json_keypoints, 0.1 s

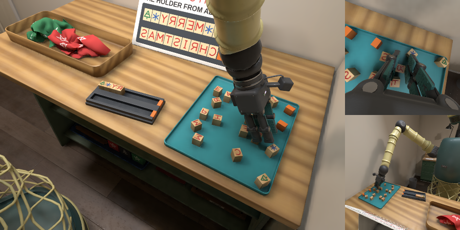R 808 -394 49, 22 -43 -88, -89 -46 0, 23. Base. Camera 395 -594 523, 38 57 -73, 84 -54 1
{"arm": {"points": [782.0, -343.3, 153.9, 827.3, -384.6, 48.5, 789.2, -404.3, 48.6]}, "base": [0.0, 0.0, 0.000]}

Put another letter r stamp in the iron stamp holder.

{"arm": {"points": [781.9, -343.0, 164.3, 824.8, -385.6, 59.0, 791.8, -402.7, 59.0]}, "base": [0.1, 0.0, 0.000]}
